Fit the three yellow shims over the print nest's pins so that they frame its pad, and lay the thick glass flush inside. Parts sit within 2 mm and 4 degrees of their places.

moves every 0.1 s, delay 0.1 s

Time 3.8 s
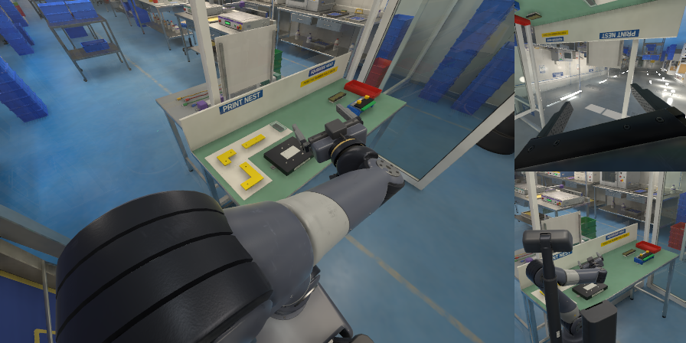C550 R537570357478506597409533477110e486533254

hold
B500496501
B498486503
B497472506
B496459509
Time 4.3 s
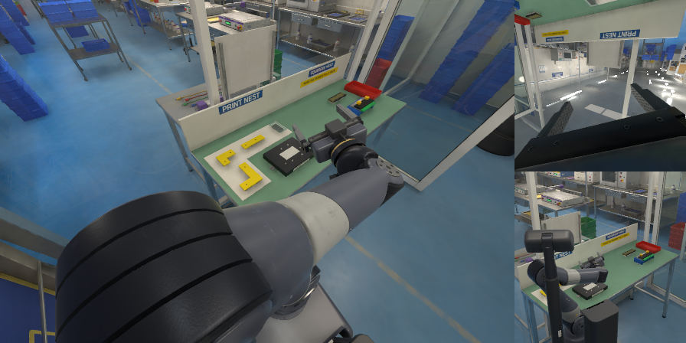C550 R537570357478506597409534478110e487533254

B495449511
R501500501 B494444512
B494441513
B495442513
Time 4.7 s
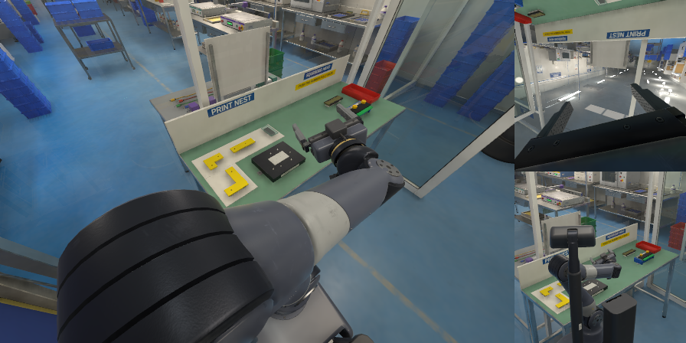C550 R537570357478506597409534478110e486533254

B495446513
B496454511
B496464508
B498477505
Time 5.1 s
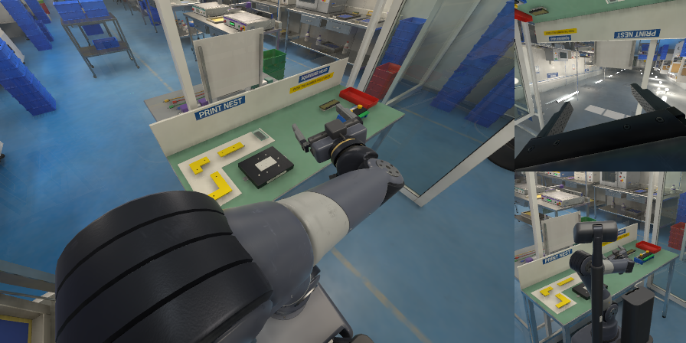C550 R537570357478506597408533477110e485534254

B499490502
B501492502
B504482504
B507467508
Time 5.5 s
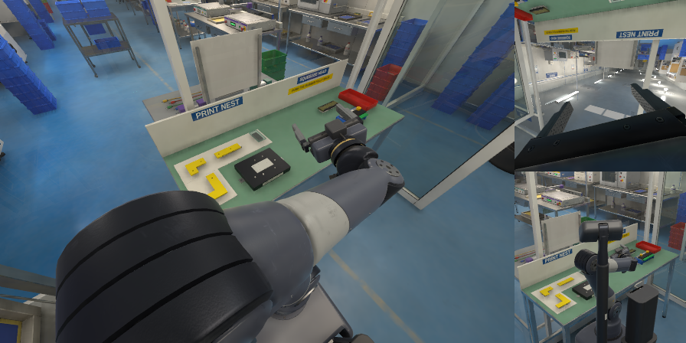C550 R537570357478506597409534478110e486533254

B509454510
B511446512
B512442513
B512443513
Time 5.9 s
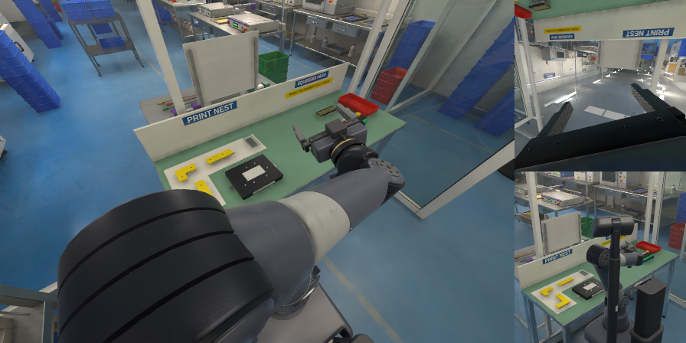C550 R537570357478506597408533478110e483533252

B512445513
B510451511
B508461509
B506473506
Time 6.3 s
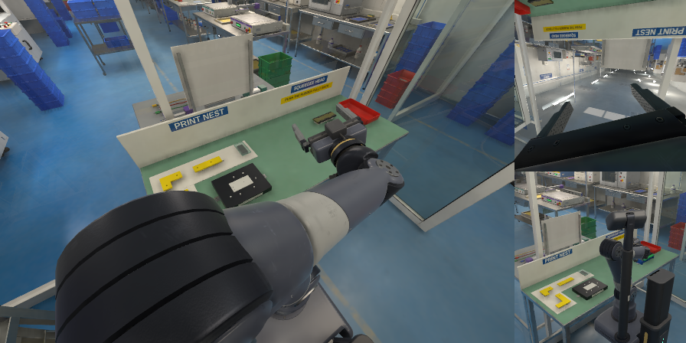C550 R537570357478506597408533477110e484534252

B503487503
hold
hold
hold
